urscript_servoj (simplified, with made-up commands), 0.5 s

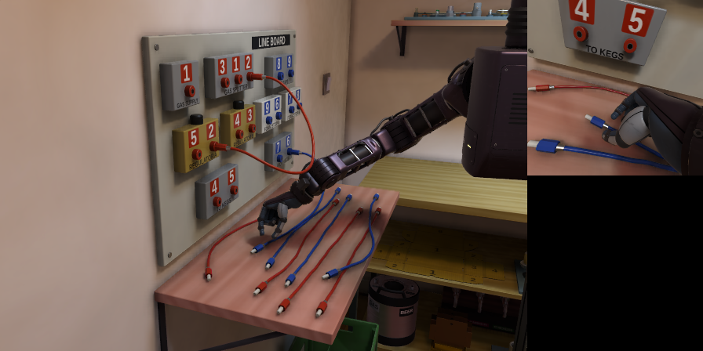R joints 40 47 -68 99 17 -45 98, 535 -143 42, 18 45 -88, 94 -35 1, 12, tips 12 22 105, 13 56 105, 5 36 63, -8 34 55, -18 33 50. Torso joints 821. Base. Camera 298 962 547, 21 -93 -30, -98 -22 0
servoj([0.6932, 0.8232, -1.1935, 1.7194, 0.3008, -0.7829, 1.7108])
rq_move(217)
set_thumb([0.012, 0.022, 0.105])
set_index([0.013, 0.056, 0.105])
set_middle([0.005, 0.036, 0.063])
set_ring([-0.008, 0.034, 0.055])
set_little([-0.018, 0.033, 0.050])
set_torso([0.821])
set_base([0.000, 0.000, 0.0000])

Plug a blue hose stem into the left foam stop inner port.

servoj([0.6839, 0.7854, -1.1760, 1.6805, 0.2863, -0.7851, 1.7398])
rq_move(218)
set_index([0.013, 0.057, 0.105])
set_little([-0.018, 0.032, 0.050])
set_base([0.000, 0.000, 0.0004])
